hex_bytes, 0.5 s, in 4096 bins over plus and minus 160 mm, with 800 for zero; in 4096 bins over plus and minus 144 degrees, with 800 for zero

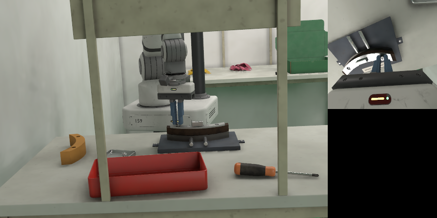R 25 328 1370, 0 100 1, -94 0 33, 9. Camera 1255, -1 21 98, 100 6 0

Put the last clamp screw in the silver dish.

8858806E97FB7FA894FFF
